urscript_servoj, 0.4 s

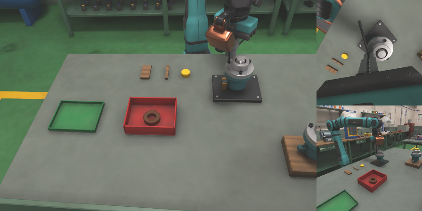R joints -17 -18 112 0 85 47, 456 119 135, 0 0 -100, 49 87 0, 4. Camera 1178 55 662, -67 -16 -73, -16 98 -7
servoj([-0.2956, -0.3102, 1.9634, -0.0038, 1.4865, 0.8128])
rq_move(245)

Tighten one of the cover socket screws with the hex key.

servoj([-0.3012, -0.3026, 1.9596, -0.0097, 1.4877, 1.7823])
rq_move(254)
